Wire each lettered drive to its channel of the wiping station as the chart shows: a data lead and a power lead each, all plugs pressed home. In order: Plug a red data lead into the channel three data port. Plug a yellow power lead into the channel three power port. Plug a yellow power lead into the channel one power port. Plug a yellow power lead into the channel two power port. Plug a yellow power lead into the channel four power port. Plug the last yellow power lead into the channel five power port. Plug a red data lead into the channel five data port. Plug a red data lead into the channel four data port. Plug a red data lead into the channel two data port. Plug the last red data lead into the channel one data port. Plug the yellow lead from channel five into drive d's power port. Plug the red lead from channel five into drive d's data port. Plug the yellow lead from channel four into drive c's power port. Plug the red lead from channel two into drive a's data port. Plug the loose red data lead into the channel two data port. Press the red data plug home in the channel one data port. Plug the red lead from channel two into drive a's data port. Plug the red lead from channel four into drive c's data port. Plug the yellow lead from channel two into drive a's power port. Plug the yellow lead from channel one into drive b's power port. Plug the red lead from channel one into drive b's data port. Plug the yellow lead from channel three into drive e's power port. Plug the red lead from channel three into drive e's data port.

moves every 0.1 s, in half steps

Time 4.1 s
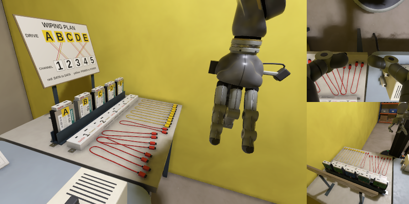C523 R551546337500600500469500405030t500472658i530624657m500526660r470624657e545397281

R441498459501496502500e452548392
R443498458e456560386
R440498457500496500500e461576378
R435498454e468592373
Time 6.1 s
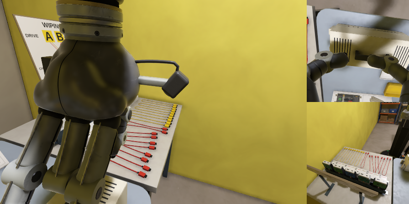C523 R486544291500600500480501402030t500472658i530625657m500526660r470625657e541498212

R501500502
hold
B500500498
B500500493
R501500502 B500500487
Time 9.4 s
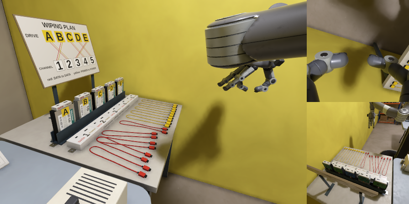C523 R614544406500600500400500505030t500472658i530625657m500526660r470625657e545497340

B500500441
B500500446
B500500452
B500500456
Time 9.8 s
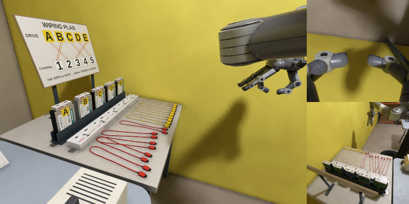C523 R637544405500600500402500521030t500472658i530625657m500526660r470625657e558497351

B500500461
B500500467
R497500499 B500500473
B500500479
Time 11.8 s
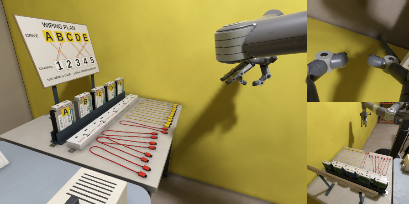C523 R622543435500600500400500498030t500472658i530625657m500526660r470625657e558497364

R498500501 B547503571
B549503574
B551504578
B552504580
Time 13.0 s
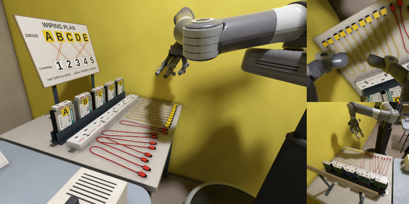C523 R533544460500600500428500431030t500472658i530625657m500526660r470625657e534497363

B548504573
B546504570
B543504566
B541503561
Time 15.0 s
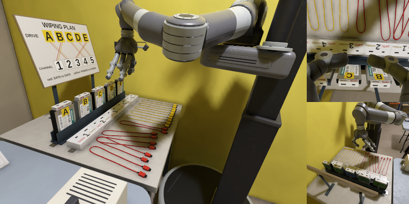C523 R471543436500600500472500404030t500472658i530625657m500526660r470625657e520497353

hold
B500500500
R501500502
R504502505501498497500
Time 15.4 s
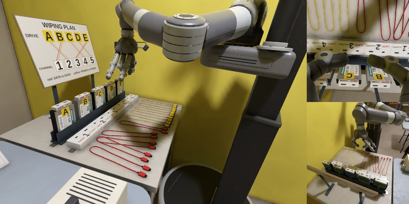C523 R471544436501600500472501404030t500472658i530625657m500526660r470625657e520497353

R510504509500496496500
R516504513500494494500e494486500
R522506519502492493500e494482500
R526508522503490490500e491476504
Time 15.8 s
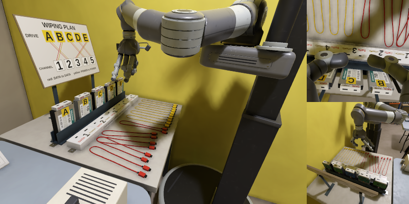C523 R475545440506600501478503403030t500472658i530625657m500526660r470625657e518495354

R531510524501488487500e489474504
R537510529501486485500e486470508
R542510531502482482500e486466508
R544512530501480480500e488468507
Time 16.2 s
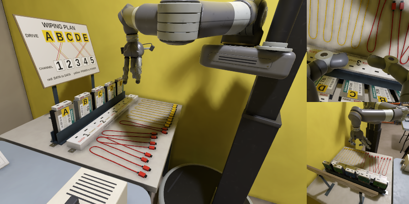C523 R484548446518598503491505401030t500472658i530625657m500526660r470625657e515488355

R547512531498476479500e485460510
R551512532496472478500e484456513
R553510531496468478500e487456511
R553508531495464476500e485450517
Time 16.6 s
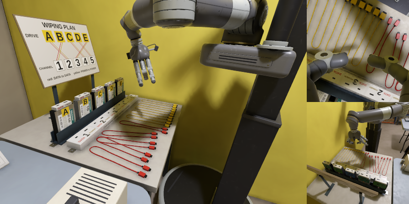C523 R494550453531595505511502401030t500472658i530625657m500526660r470625657e512478358

R550510530492460475500
R546508529489456477500e486446520
R541506529486452475500e486424525
R534506527484448476500e489432526
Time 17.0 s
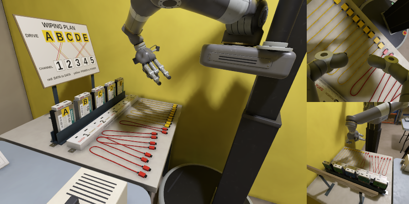C523 R506552460546588511547486413030t500472658i530625657m500526660r470625657e508465363

R525508527483444479500e493442522
R516508524482438481500e497438525
R504508522480434482500e498434529
R495510519476432483500e500434532
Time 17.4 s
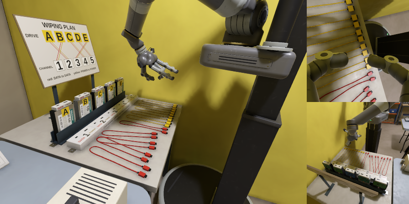C523 R509554466551583521578465448030t500472658i530625657m500526660r470625657e507451370

R487518511473428485500e501436536
R486528497466422483500e501440540
R490536480459420484500e501442542
R498540468457424484500e503452540
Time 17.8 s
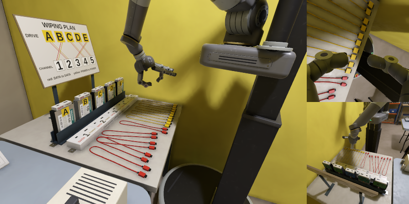C523 R507560465548584527586449504030t500472658i530625657m500526660r470625657e507437379

R501538459457430484500e503460540
R497536454458432486500e503462542
R492532452458432491500
R486528448458432493500
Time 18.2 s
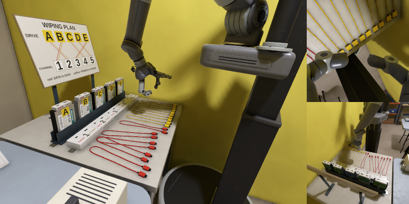C523 R505569453542588523556455569030t500472658i530625657m500526660r470625657e508429388

R480522443462432496500
R475516441463434497500
R473512442464436501500
R469508443467436504500
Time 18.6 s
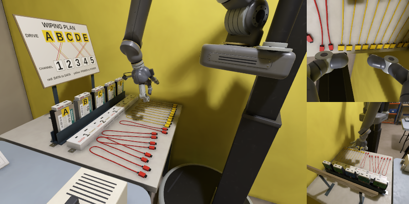C523 R499573440533593518510478597030t500472658i530625657m500526660r470625657e510422395

R467502442470438505500
R464496441472440506500
R465494443476442509500
R466490445478446511500
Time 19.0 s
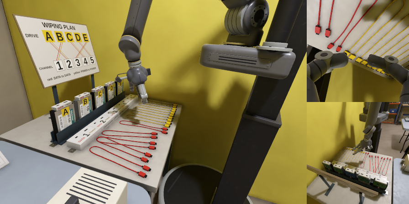C523 R491572427520597512464496593030t500472658i530625657m500526660r470625657e513415401

R467488448482450509500
R468486452485452510500
R469484454485456510500
R471482460487462510500
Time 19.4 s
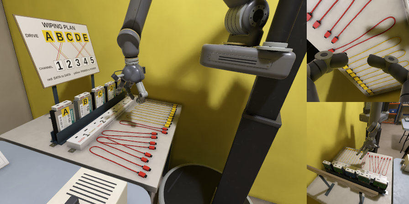C523 R483569416510599506433502574030t500472658i530625657m500526660r470625657e516410406

R475484464489466511500
R479486467491470510500
R481488473492476507500
R484488481494480507500
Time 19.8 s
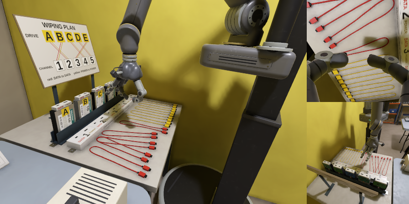C523 R479566409503600501418501557030t500472658i530625657m500526660r470625657e518407409

R490490485496484506500
R494494490497490503500
R497498493
hold
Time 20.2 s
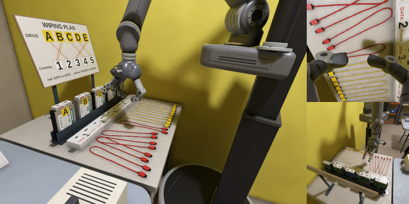C523 R477565407500600500414500552030t500472658i530625657m500526660r470625657e519406410

R500500500
hold
hold
R496510495t500504500m500495500
R489524487501498502500t500502499i500499501m500495498r500499501
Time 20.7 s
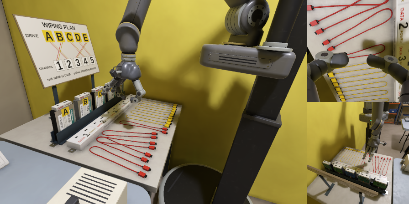C523 R476566406500600500414500552027t500473658i530625657m500524660r470625657e519407410

R479546474t500502500i500500499m500497500r500500499
R473562463500496500500t500502499i500499500m500496499r500499500
R469570458t500506497i500497503m500490496r500497503
R466572457501496502500t500500499i500503497m500499500r500503497
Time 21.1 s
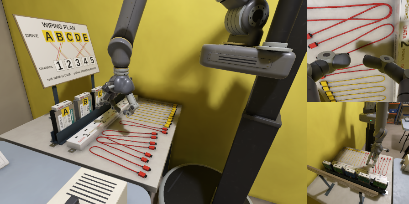C523 R470580398501600500413500549016t500477656i530620662m500516657r470620662e510418405

R468572457501496502500t500504499i500502498m500494498r500502498
R470566460t500499502i500504496m500505503r500504496
R478548470499498503500
R486530482499498503500t500499501
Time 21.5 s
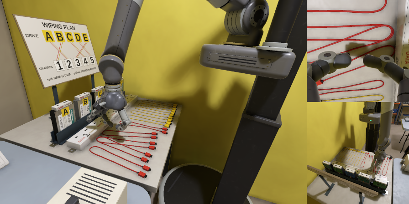C523 R464593390500600500412500548019t500477658i530624658m500520660r470624658e503432398

R495514491
hold
hold
hold
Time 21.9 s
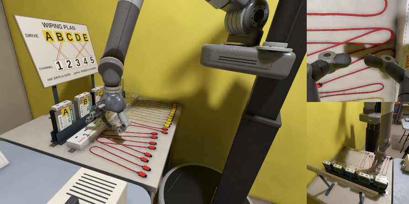C523 R464594390500600500412500547021t500477658i530624657m500521660r470624657e502434397

hold
hold
R500506500e500508504
R501516502e500518504
R501520502e498522501
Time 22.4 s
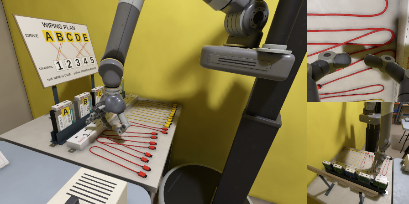C523 R464596390500600500412500547021t500477658i530624657m500521660r470624657e502436398

R500512500
hold
hold
hold
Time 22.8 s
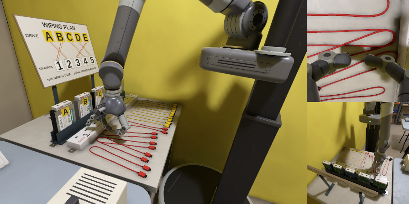C523 R464598390500600500412500547021t500477658i530624657m500521660r470624657e502438397

R512498508500508500500
R531498518500518500500
R555498532501534502500
R575496544501548502500
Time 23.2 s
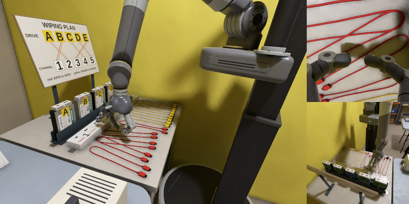C523 R473597395499600501423499564021t500477658i530624657m500521660r470624657e503435398

R589496551501556502500
R595496557503558501500
R597496557503560501500
R596496555503560501500
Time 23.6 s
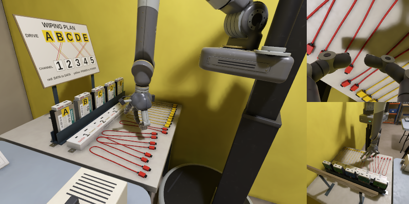C523 R494596407498600503460497592021t500477658i530624657m500521660r470624657e505429403

R595496555504560500500
R595498555504560499500
R591498552502558499500
R583496549502552499500
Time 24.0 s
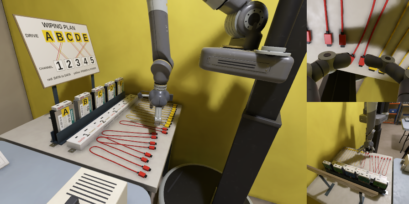C523 R514596420500600506505494600021t500477658i530624657m500521660r470624657e505428417

R561496536502536499500
R538500522502522499500
R516502509500510500500
R503500503
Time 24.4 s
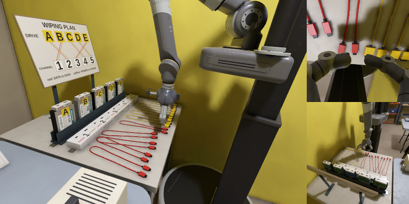C523 R521595424500600506520494598021t500477658i530624657m500521660r470624657e505429428

R503500501499500498500
R502500499
hold
R498500501
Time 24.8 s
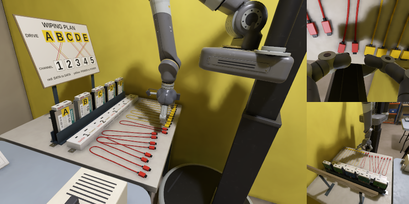C523 R522595424501600506520494598021t500477658i530624657m500521660r470624657e505429428

R498508501500506500500
R500518500500514500500
R499534498500526500500
R497546499500536500500e479552519
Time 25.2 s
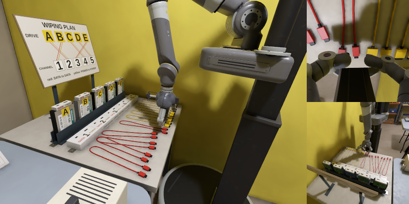C523 R522601423502600506534494594021t500477658i530624657m500521660r470624657e503434430

R497548499500538500500
R499544498501532502500
R500532500501518502500
R500518500
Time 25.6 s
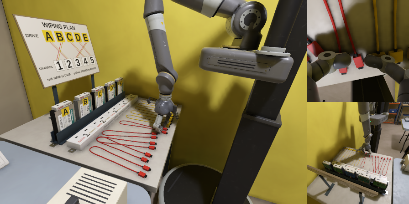C523 R521610423503600506552494585020t500477658i530624657m500520660r470624657e499445435

hold
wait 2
Rm500502501
Rm500502502
hold
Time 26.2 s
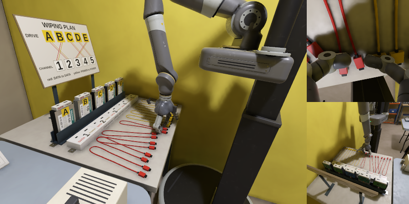C523 R521610423503600506552494585020t500477657i530624657m500520659r470624657e499445435

Rm500502502
Rt500500501
Rm500502502
hold
hold
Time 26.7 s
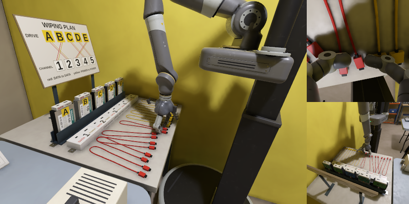C523 R521610423503600506552494585020t500477658i530624657m500521660r470624657e499445435

Rm500502501
hold
Rm500502501
R503502501
R506502500t500501500m500501501
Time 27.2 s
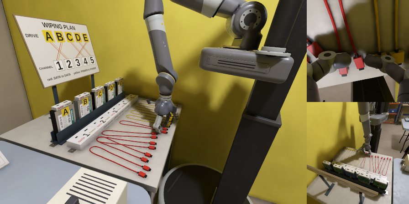C523 R521610423503600506552494585021t500477658i530624657m500521660r470624657e499445435

R509504501t500505500m500495500
hold
R503502501t500504500m500496501
Rt500504500m500496501
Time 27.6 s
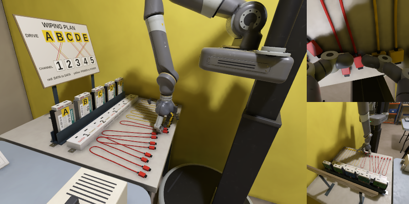C523 R522610423503600506552494585012t500481658i530624657m500516659r470624657e499446436

Rm500496501
Rt500502498i500499501m500496498r500499501
Rt500507496i500495505m500488494r500495505
Rt500510494i500493506m500483490r500493506
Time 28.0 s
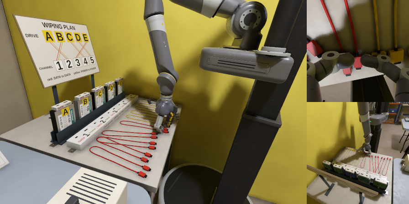C523 R522610423503600506552494585009t500482658i530623658m500514660r470623658e499446436

R500494500i500493506m500484491r500493506
R500484500i500492506m500483491r500492506
R498464501t500511494i500492506r500492506
R496442501i500492506m500483490r500492506
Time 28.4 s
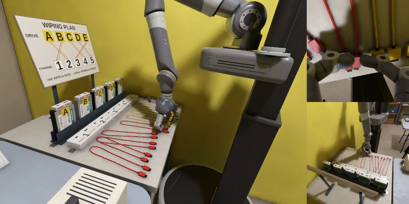C523 R522607423503600506552494585007t500482658i530615665m500513660r470615665e500441435

R496444501t500512493i500492505m500482489r500492505
R498460501i500493504r500493504
R498478501
Ri500494503r500494503
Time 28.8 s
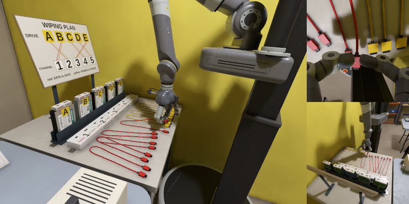C523 R521596424503600505552494585007t500482658i530605672m500513660r470605672e505430432

Ri500494503r500494503
Ri500494503r500494503
Ri500495502r500495502
R496498501500494500500i500495502r500495502
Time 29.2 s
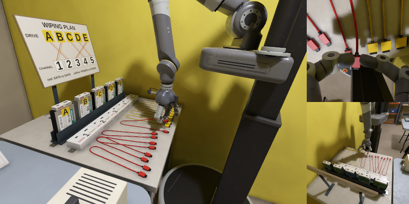C523 R521596424503600505552494585007t500482658i530598675m500513660r470598675e505430431

R489498504500486500500
R475496508502468499500
R461494509502450499500
R452494510503438501500
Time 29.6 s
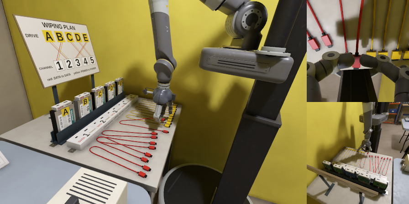C523 R516595425501600507529493595007t500482658i530595676m500513660r470595676e505428425

R449494513503434501500
R448492514503432501500
R448492514501430502500
R449492513501432502500
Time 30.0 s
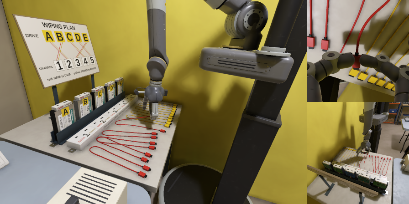C523 R504594428496600507476492597007t500482658i530595676m500513660r470595676e506426420

R448492516501432502500
R448492514501432502500
R448492514501432502500
R448492514501432502500
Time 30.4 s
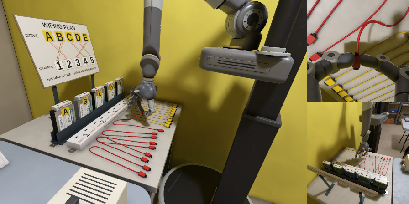C523 R492592431492600505430491571007t500482658i530595676m500513660r470595676e507425423

R448492514499432503500
R446492515499432503500
R446492517499432503500
R448494516499432503500
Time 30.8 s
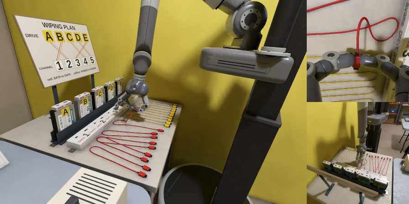C523 R482591434489599500405490531007t500482658i530595676m500513660r470595676e508425434

R448494514499432503500
R448492514498432501500
R448492516498430501500
R446492517496432501500
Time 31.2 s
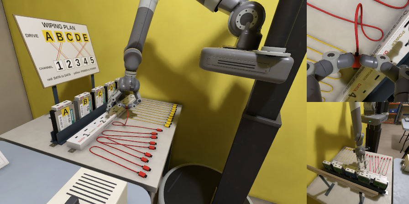C523 R470589437490599494403489478007t500482658i530595676m500513660r470595676e511429451

R444492515496432501500
R446492515496432501500
R446494515498432501500
R446494515498430501500
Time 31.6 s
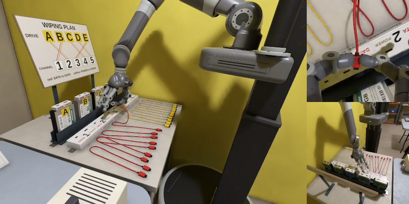C523 R456587441496599487433488427007t500482658i530595676m500513660r470595676e515439467

R445492513496430500500
R459496510494438496500
R478504504494446490500
R512518491489456477500
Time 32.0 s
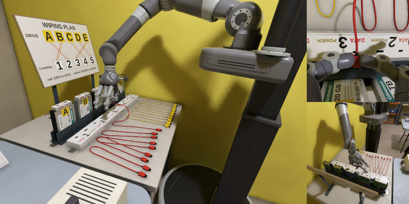C523 R448586443505599484470486406007t500482658i530595676m500513660r470595676e513451472

R548530479484472463500
R565542479484482459500
R563546480487486462500
R541548484494490474500
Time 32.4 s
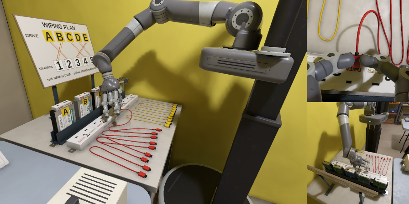C523 R459593439534591477487480403007t500482658i530595676m500513660r470595676e507467468

R512546493498496488500e487554484
R493526503503502501500e494528496
R483504507506508510500e505488507
R481490505509510518500e514464518
